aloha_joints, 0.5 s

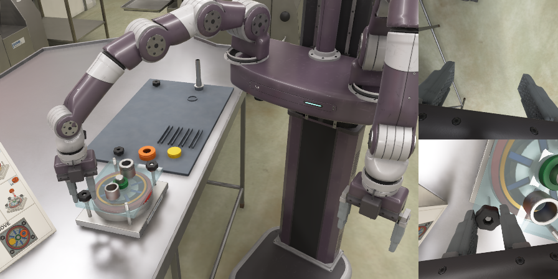R joints 16 74 11 42 0 53 -68, 590 -344 911, 0 0 -100, -78 63 0, 34. L joints 21 26 27 108 0 19 -21, 377 311 993, 0 0 -100, 0 100 0, 94. Torso joints 828. Base. Camera 1026 430 1630, -64 -52 -56, -61 79 -3
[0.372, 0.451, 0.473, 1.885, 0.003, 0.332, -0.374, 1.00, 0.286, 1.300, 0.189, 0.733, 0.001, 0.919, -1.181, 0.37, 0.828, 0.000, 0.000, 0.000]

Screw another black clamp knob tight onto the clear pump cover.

[0.372, 0.451, 0.474, 1.886, 0.003, 0.331, -0.375, 1.00, 0.286, 1.295, 0.191, 0.736, 0.001, 0.917, -0.138, 0.26, 0.828, 0.000, 0.000, 0.000]
